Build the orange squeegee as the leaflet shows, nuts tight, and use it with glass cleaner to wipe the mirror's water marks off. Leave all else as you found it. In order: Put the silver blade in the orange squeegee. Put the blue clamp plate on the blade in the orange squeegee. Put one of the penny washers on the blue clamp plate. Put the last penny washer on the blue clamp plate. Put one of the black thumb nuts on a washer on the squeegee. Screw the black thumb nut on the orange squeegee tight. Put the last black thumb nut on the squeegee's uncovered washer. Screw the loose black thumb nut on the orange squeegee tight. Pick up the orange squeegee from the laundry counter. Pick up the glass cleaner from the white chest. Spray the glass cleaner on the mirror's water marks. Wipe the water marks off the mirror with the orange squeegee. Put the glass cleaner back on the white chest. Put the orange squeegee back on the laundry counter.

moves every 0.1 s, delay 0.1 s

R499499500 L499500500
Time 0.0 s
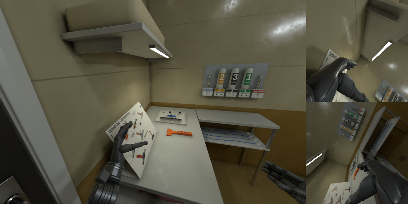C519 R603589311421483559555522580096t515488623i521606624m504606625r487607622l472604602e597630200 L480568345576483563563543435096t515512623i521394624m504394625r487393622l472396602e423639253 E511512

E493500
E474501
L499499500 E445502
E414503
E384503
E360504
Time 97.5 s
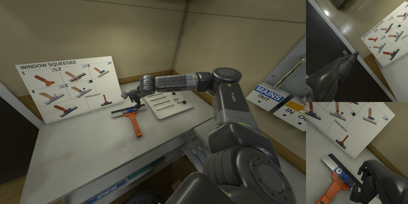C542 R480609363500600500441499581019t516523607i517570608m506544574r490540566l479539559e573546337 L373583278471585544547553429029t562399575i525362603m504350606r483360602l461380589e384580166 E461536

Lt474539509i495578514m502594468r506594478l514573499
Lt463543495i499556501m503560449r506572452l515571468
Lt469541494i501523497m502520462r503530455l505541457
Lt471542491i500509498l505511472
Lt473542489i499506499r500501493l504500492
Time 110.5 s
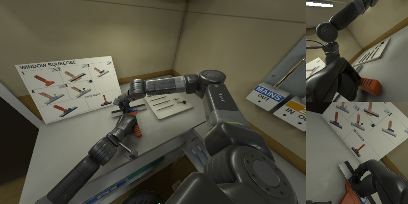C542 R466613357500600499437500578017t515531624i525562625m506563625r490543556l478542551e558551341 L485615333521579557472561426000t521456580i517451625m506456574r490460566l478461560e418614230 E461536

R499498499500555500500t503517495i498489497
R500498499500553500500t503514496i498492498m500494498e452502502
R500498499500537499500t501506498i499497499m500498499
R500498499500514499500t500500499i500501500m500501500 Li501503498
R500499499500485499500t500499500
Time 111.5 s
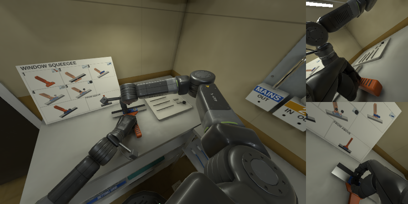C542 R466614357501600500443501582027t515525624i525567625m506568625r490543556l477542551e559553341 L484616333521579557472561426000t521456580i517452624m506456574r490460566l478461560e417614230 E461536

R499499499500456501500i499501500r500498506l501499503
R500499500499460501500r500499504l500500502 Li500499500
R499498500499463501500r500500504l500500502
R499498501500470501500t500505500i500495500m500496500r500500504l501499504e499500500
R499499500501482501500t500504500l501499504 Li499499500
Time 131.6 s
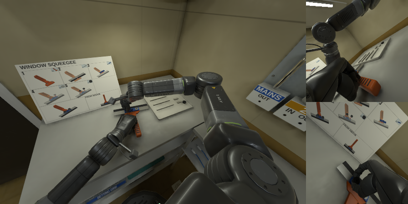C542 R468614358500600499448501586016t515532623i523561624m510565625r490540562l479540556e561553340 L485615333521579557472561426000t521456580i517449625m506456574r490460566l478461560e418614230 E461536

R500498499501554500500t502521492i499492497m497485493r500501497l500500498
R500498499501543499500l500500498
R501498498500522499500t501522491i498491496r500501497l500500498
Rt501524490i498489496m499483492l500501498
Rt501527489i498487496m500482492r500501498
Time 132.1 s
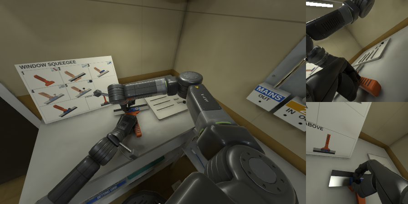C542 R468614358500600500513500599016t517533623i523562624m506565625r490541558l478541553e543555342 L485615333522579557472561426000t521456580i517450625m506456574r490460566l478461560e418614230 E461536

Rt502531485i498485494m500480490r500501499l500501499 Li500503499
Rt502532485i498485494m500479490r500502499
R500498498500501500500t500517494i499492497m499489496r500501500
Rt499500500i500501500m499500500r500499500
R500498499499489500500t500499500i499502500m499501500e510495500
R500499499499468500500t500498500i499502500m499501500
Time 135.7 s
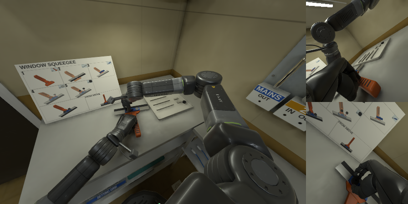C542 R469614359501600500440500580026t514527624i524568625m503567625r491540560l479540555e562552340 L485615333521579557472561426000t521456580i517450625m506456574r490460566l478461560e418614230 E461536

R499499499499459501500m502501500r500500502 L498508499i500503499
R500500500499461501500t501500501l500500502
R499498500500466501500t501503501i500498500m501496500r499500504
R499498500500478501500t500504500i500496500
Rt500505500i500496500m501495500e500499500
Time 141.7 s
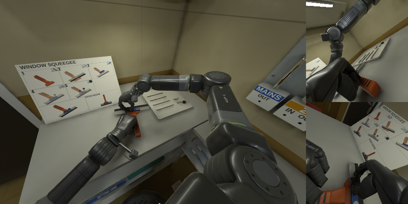C542 R469614359500600500401500517026t515526624i524567625m506567625r490540565l479539558e567551339 L485615333521579557472561426000t521456580i517450625m506456574r490460566l478461560e418614230 E461536

R501499501500500500500t500499500m500498500
R501499501500507500500t501514496i499494498m499494497r500500499l500500499
R501500500500519500500t503530488i498486495m499486493r500500497l500500497 Li500504499
R501500499500530499500t503531488m499485494e502502499
R500499500501536500500t503530488i498485495m499484494r500500497l501500497
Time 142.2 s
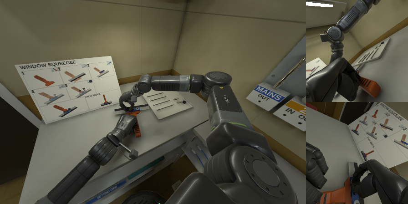C542 R469614359500600499405500531017t516531623i524562625m506564624r490540564l479539558e568551339 L485615333521579557472561426000t521456580i517449625m506456574r490460566l478461560e418614230 E461536

R500499500501541500500m499483493r500500497l501501498 Li501506497
R499499500500544500500l501501498 Li501507497
R499499500500548500500t502530487i497485494m499482492r500500497l500500498 Li501506497
R499499500500552500500t502529488i497486495m500483493l500500498 Li501509497
R500499500500554500500t502527489i497487495m500485493r500501497l500500498e457503507 Li502510497
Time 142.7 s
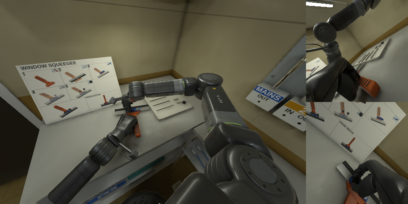C542 R469614360500600500453500588016t516531624i524561625m505564625r490540560l479540554e562554340 L485616333521579557472561426000t521456580i516447625m506456574r490460566l478461560e418614230 E461536

R500499500500553500500t501522491i498490496m500487494r500500498 Li502511497
R501498499501538499500t501510497i499496499m499494498r500500499 Li502511496
Rt501500500i500501500m499500500r500500502l500500501 Li502512495
R501499499500487499500t500499500i500501500m499501500r500500502 Li501510496
R501499499499463500500t500499500i500501500m499501500e534494498 Li501511496
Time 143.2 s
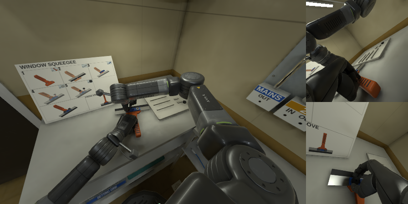C542 R470614359500600500512500599020t516530624i524563625m505565625r490540559l479540553e545555342 L485615333522579557472561426000t521456580i517449625m506456574r490460566l478461560e418614230 E461536

R501499499499449500500t500499500i500501500m500502500 Li502512496
R500499499500445500500t499497500i500503500m500504500
R500499499500447500500t499496500i500503500m500503500e538497493 Li502511496
R499499499500451501500t499497500e530491493 Li502512495
R499498499500455501500i500502500m501500500r500500502l500500502
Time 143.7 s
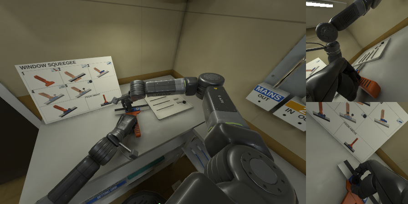C542 R470614359501600499432501573027t516526624i525567625m505569625r490540560l478540554e563554340 L485615333521579557472561426000t521456580i517450625m506456574r490460566l478461560e418613230 E461536

R499498499500458501500m501500500r500500504l500500503
R500499499500461501500i499501500r500500504
R499498500500468502500t500504500i499496500m501496500r500500504l501499504
R499498500500481502500m500495500
Ri500496500m500495500 Li501509497
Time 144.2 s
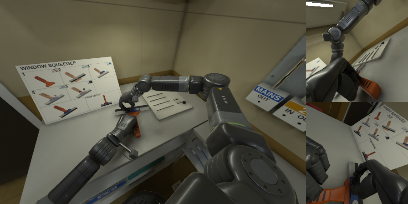C542 R469614359500600500401500515024t516527624i524565625m506566625r490540565l479539559e567554339 L485616333521579557472561426000t521456580i518452624m506456574r490460566l478461560e418614230 E461536

R500499499500501500500t499501500i500499500m500499500
R500499499501508500500t500513496i499495498m500494497r500500499l500500499
R500499499500520499500t502526491i498489496m500489495r500500497l500500497 Li501511495
R500499499500531499500t502520494i499492497m500491496
R500499500500537500500t502522492i499490497m499489495r500500497l501500497
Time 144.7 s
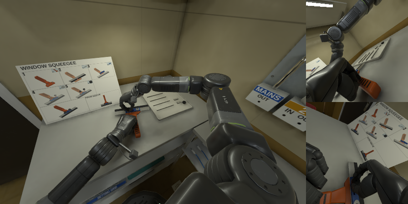C542 R469615359500600499405501532018t516530623i523563624m506564625r490540564l479539557e568553339 L485616333521579557472561426000t521456580i517450625m506456574r490460566l478461560e418614230 E461536

R499499500501541500500t503526490i498488496m499486494r500500497l501501498
R499498500501544500500t503528488i498487495m499485493l501501498
R499498500501548500500t503530487i497485495m499484493r500500497l500500498e472501507
R499498500500552500500t504534484i497483494m499482491l500500498 Li502513495
R499498500500554500500t504535483i497483493m500481491r500501497l500500498
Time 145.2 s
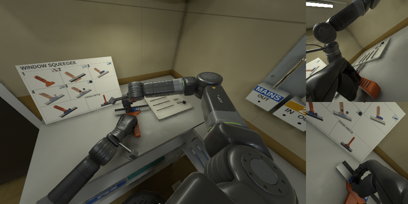C542 R469614359500600500454500589017t516531623i524562624m505564625r491540560l479540554e561553340 L485615333522579557472561426000t521456580i517450625m506456574r490460566l478461560e418614230 E461536

R500498500500552500500t503530487i498485495m501484493r500500498e455502504
R500498500501536500500t501512496i499495498m500494497r499500500l501500500 Li503514494
R500498499501514499500t499500500i500501500m498500500r500499502l500500501 Li503514494
R501498499500485499500t500499500i500502500m499501500r500500502
R501499499499461500500t500499500i500502500m500502500 Li503515494
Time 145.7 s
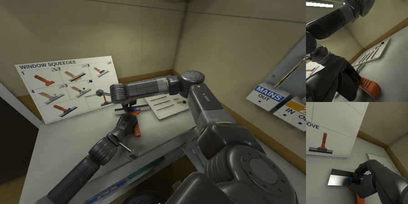C542 R469614359500600500511500599020t516529624i524563625m505565625r490540559l479540553e544554342 L485615333522579557472561426000t521456580i517451625m506456574r490460566l478461560e418614230 E461536

R501499499499448500500t500499500i500502500m500502500e547496495
R501499499500444500500t499498499i500503500m500503500
R500499499500447500500
R500501498500452500500i500501500e527493494
R499500499500456501500t499499500i500501500r500500502l500500502 Li503513495
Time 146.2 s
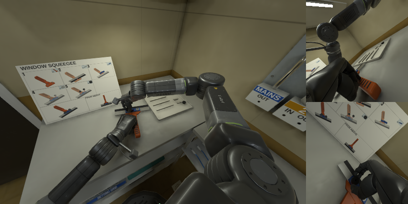C542 R469615359501600500425501566026t516526623i524567625m505568625r491540560l479540554e565552339 L485615333521579557472561426000t521456580i517453624m506456574r490460566l478461560e417614230 E461536

R499498499500459501500t499498501i500501500m501501500l500500503
R500498500500462501500i500502500l500500503 Li502512495
R500498500500470502500t499502501i500497501m501496500r499500505l500499504
R499499500500483501500t500504501i500497501
R499499499m500496500 Li502511495
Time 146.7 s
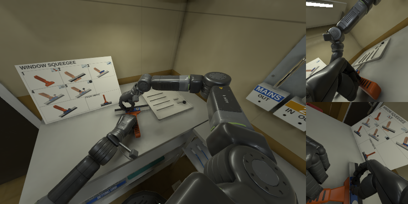C542 R469614359500600500401500515024t516527624i524566626m506566625r490540565l478539559e567552339 L485615333521579557472561426000t521456580i517453624m506456574r490460566l478461560e418614230 E461536

R500500499500501500500t499505500i500495500m500496500
R500500499500509500500t500510498i499495499m500497499r500501499
R500500499500522500500t501523492i498489496m500491496r500500497l501501498
R500500499500531499500t502524491i498489496m500490495e500503500
R500499499500537500500t503524491i498489496m499489495r500500497l501501497
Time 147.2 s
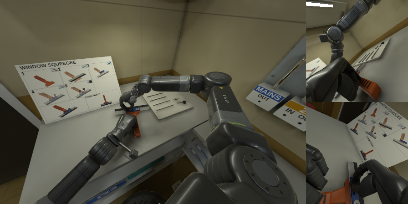C542 R469614359500600500408501539018t515531624i524562625m506564625r490540564l479540558e568552338 L485615333521579557472561426000t521456580i517453624m506456574r490460566l478461560e418614230 E461536

R499499500500541500500t503522492r500500497
R499498500501545500500t504523491i498488496m499488495l500500498
R499498500501549500500t503522492i498489496m500489496r500500497l500500498 Li502510496
R499499500501552500500t503524490i498488495m500489495l500500498 Li501509496
R499498500500554500500t503527489i498487495m500488494r500501497l500501498e455503506
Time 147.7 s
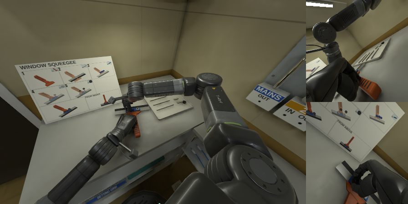C542 R470614359500600500456500590017t515531624i524562625m506563624r490540560l478540555e561554340 L485615333521579557472561426000t521456580i518453624m506456574r490460566l478461560e418614230 E461536

R499498500500551500500t504529488i498486495m500486494r500501497l500501498 Li501509496
R499498499501533500500t504530487i498485495l500501498
Rm500486494r500501498l500501498 Li502511495
Rt504527489i497487495m499487494
Rt504519494i497491497m499491496r500501499l500501499
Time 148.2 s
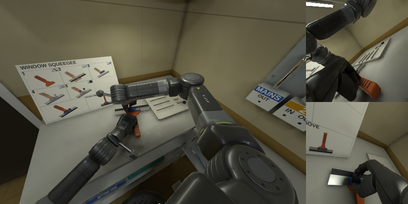C542 R469614359500600501513499599017t515531624i525562625m506563625r490541557l478542552e545556342 L485615333521579557472561426000t521456580i517451625m506456574r490460566l478461560e418614230 E461536

Rt504517494i498492497r500502499 Li502513494
Rt503516495m500492497
R500498500499501500500t503515495i499492497
R500497500t503517494
Rt503520493i498491497m500491496 Li502513495
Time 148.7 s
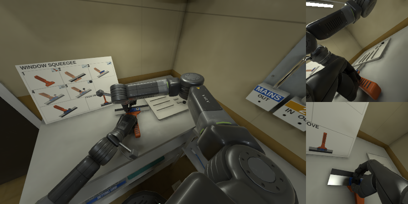C542 R469614360500600500513501599018t516530624i524562625m505563625r490543556l478543551e545556342 L485615333522579558472561426000t521456580i517451624m506456574r490460566l478461560e418614230 E461536

Rt503522492i498489497m500490496l501499500
Rt503527489i498487495m500488494 Li503514494
Rt504530487i498485494m500486493 Li502512495
Rt502516495i499493497m500493497
R500497499501501500500t500499500i500501500m500500501l500501500
R500498499501490500500i499502500m500501500
R499498499500469500500t500499500i499502500m500502500e528494499
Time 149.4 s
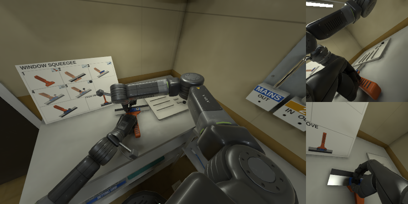C542 R470614360500600500514500599019t516529624i524563625m506563625r490543556l478542551e545556342 L485615333521579557472561426000t521456580i517452625m506456574r490460566l478461560e418614230 E461536

R500499499499452500500t500499499i500502500m500502499
R501499499500445500500t500498500i500503500m500503500
R501500499500446500500
R500500498500451500500t499498500e531493493
R500500498500455500500i500501500m500501500r500499502l500499501
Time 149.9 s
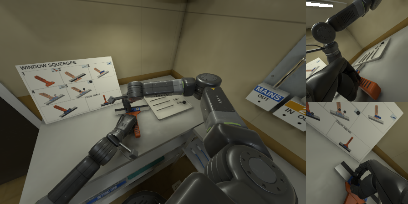C542 R469614360500600500435500576026t516526624i524567625m506567625r490543556l478543551e565554339 L485615333521579557472561426000t521456580i517452625m506456574r490460566l478461560e418614230 E461536

R500499499499459500500t499499500i500502500m500502500r500498504l501497503
R500500499499461500500r500497505l501496504 Li502512495
R499499500500465501500t499502501i500499501m501498501r500498509l501498508e501500500
R499499500500477501500t499504501i500497501m501496501
R499499499500489501500t500505500
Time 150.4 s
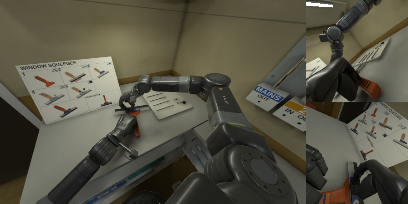C542 R469614360500600500403500522029t515525624i524568625m506568625r490540562l479539556e568553339 L485615333521579557472561426000t521456580i517452625m506456574r490460566l478461560e418614230 E461536

R500500499500498500500t499506500i500494500m500495500l500500501
R500500500500505500500t499506498i500497499m500497499 Li502513495
R500500499500518500500t500519494i499492497m499492496r500500498l500500498
R500500499500530499500t502525490i498490496m499489494r500500497l501500497
R500499499500536499500t503526490i498489496m499488494 Li501511495
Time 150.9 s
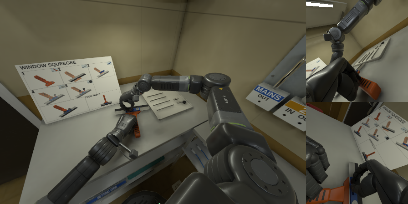C542 R470614359500600499404500530018t515530624i524563625m506563625r490540565l479539559e568552338 L485615333521579557472561426000t521456580i518453624m506456574r490460566l478461560e418614230 E461536

R499498500501540500500t503526490i498488496m500487495r500500497l501501497
R499498500501543501500t504530487i498485494m500485493r500500497
R499498500501548500500t503528488i498486495m500486494r500500497l500500498
R499498500500551500500t504530487i498485495r500500497l500500498 Lt500499500
R498498500500554500500t504532486m499485493l500500498e457502507
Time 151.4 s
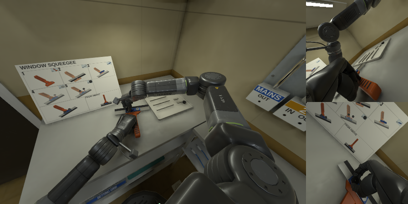C542 R470614359500600500443500582017t516531624i524563625m507563625r490540561l479540555e562553340 L485615333521579557472561426000t521457580i517454624m506456574r490460566l478461560e418614230 E461536

R499498500501554500500t503530487i498486495m499486493r500500498
R499498500501540499500t501514496i498494498m499493498r500500499
R499498500500519500500t501500500i500501500m499500500r500500501l500500501 Li499511495
R500498500500490500500t501499500i500502500m500501500 Li499509496
R500499500500465500500t502499500i500503500m501502500e530494498 Li499511495
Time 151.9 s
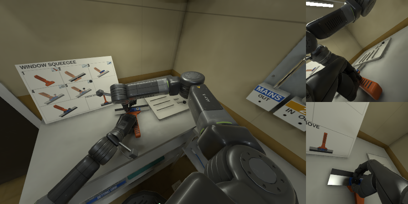C542 R470614359500600500513500599019t514529624i524562625m506564625r491540559l479540553e545555342 L485615333521579558472561426000t521456580i521454624m506456574r490460566l478461560e418613230 E461536

R500499499499450500500t501499500i500503500m501502500 Li497509496
R501499499499445500500t500498499i500504500m500504499
R501500499500447500500t499498499i500502500m500503500
R500500499500451500500t499497500r500500502l500500501e528493494 Li501510496
R499499499499456500500i500501500r500500503l500500502
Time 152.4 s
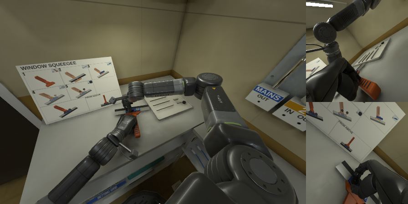C542 R469614360501600500439500579026t516526624i524567625m507568625r491540560l479540554e563554340 L485615333521579557472561426000t521456580i517453624m506456574r490460566l478461560e418614230 E461536

R499499500499460501500m499501500r500501503l500500503 Li501509496
R499498500500462501500i500502500r500501503
R500499500500467501500t500504500i500498501m499496500r499500503l501499503e499501500 Li501508496
R499498500500479501500t500505500
R499499500i500496500m500496500 Li500507497
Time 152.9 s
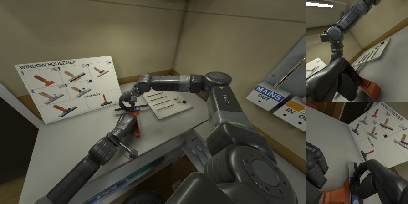C542 R469614359500600500401500517027t516526624i524568625m506567625r490540565l479539558e567552339 L485615333521579557472561426000t521456580i517453624m506456574r490460566l478461560e417613230 E461536

R500500499500500500500t499504500i500494500m500495500l500500501 Li500507497
R500500500500507500500t499502500i499498500m500499500 Li499507497
R500500500500520500500t500515496i499493498m500494498r500501499l500500499 Li500508496
R500500499500530500500t502526490i498489495m500489494r500500497l501500497e503505499 Li500508497
R499500499500536500500t503528489i498487495m500487494 Li499507497
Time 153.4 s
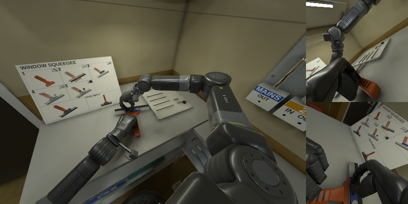C542 R470614360500600500405500531019t515530624i524563625m506564625r490540565l479539559e568552339 L485615333522579557472561426000t521456580i517451625m506456574r490460566l478461560e418614230 E461536

R499499500500541500500t504527489r500500497l501501497
R498499500501544500500t505531486i497484494m499484493r500500497l501500497 Li501509496
R498499500501548500500t505534484i497483493m499483492l500500498 Li501510496
R499499500500551500500t504533484r500500497l500500498 Li500508497
R499499500500553500500t504531486i497484494m499485493r500501497l500500498e456503507
